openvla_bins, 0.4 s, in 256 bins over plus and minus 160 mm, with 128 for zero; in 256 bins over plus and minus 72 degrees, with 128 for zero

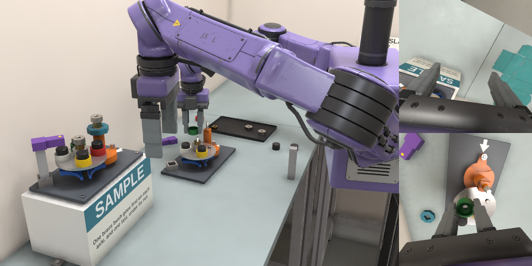R -19 -14 1350, 2 91 41, 99 3 -11, 32. L -67 9 794, 2 91 40, -20 40 -90, 94. Base. Camera 653, -1 -91 -41

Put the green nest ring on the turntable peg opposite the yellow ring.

128 134 131 128 128 129 63 128 128 128 128 128 128 255 128 128 128
